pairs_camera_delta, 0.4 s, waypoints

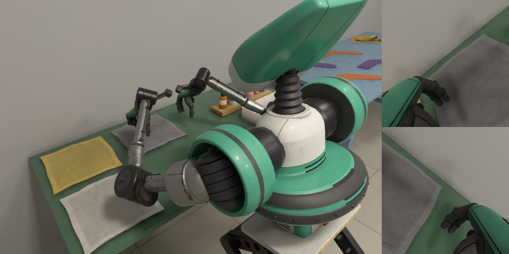R -21 -66 1253, 5 85 52, -60 -39 69, 60, tips 15 9 124, 24 84 125, 6 84 126, -10 40 66, -21 39 59. L -197 11 1142, 4 85 53, 61 40 -69, 59, tips 15 -10 124, 24 -84 126, 6 -84 125, -10 -40 66, -21 -39 60. Base. Camera 694, -4 -85 -53

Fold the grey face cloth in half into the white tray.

R: position x=-94 y=+6 z=+43 rotation rx=+0.4 ry=-1.1 rz=-0.3 grip=+1 thumb thumb_x=+0 thumb_y=+1 thumb_z=+0 index index_x=+0 index_y=+0 index_z=+0 middle middle_x=+0 middle_y=+0 middle_z=+0 ring ring_x=+0 ring_y=-1 ring_z=-1 little little_x=+0 little_y=+0 little_z=+0 | L: position x=-91 y=+5 z=+44 rotation rx=+0.0 ry=-0.9 rz=-0.1 grip=-1 thumb thumb_x=+0 thumb_y=-1 thumb_z=+0 index index_x=+0 index_y=+1 index_z=+0 middle middle_x=+0 middle_y=+1 middle_z=+0 little little_x=+0 little_y=+0 little_z=+0 | base forward=+0 left=+0 turn_left=+0.0
